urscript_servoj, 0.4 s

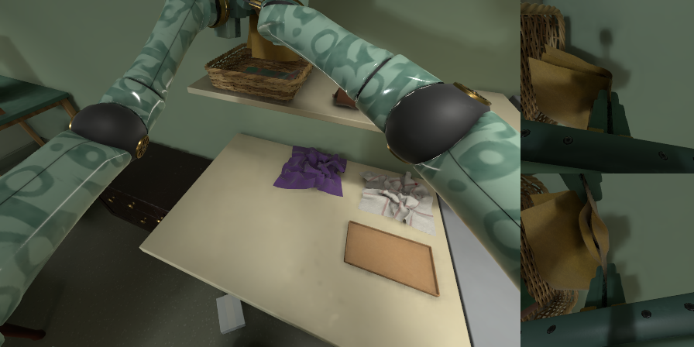R joints 98 -8 -69 40 22 -63 -5, 778 2 1323, 99 -6 -10, 9 -3 100, 3. L joints 87 5 -26 43 63 -43 -96, 808 101 1326, 88 -47 -10, 9 -3 100, 3. Torso joints 368. Base. Head 6 46. Camera 136 8 1406, 69 7 -72, 10 -99 0
servoj([1.7175, -0.1431, -1.1966, 0.7004, 0.3754, -1.1048, -0.0912]) # right
rq_move(249) # right
servoj([1.5143, 0.0854, -0.4534, 0.7539, 1.0952, -0.7492, -1.6783]) # left
rq_move(248) # left
set_torso([0.368])
set_base([0.000, 0.000, 0.0000])
set_head([0.1007, 0.8001])

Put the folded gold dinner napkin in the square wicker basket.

servoj([1.6789, -0.1426, -1.2255, 0.6879, 0.3059, -1.0684, -0.0430]) # right
rq_move(255) # right
servoj([1.4776, 0.0745, -0.4472, 0.7206, 1.1285, -0.6642, -1.7869]) # left
rq_move(255) # left
